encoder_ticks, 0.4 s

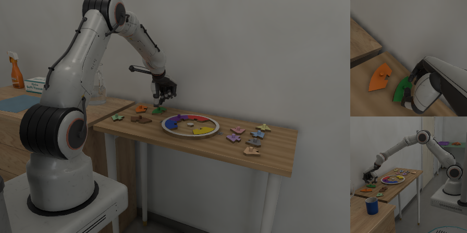R joints -14 37 83 -5 26 -10, 785 208 31, 0 -1 -100, 96 28 0, 11, tips 24 44 154, 25 89 157, 9 62 105, -14 57 94, -30 56 84. Torso joints 421. Base. Camera -297 -545 469, 80 49 -35, 53 -85 2
1887,2474,2993,1995,2345,1933,11,24,44,154,25,89,157,9,62,105,-14,57,94,-30,56,84,421,0,0,2048

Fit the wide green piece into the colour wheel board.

1886,2480,3008,2007,2315,1937,10,24,45,155,25,88,157,9,62,105,-14,57,94,-30,56,84,421,0,0,2048
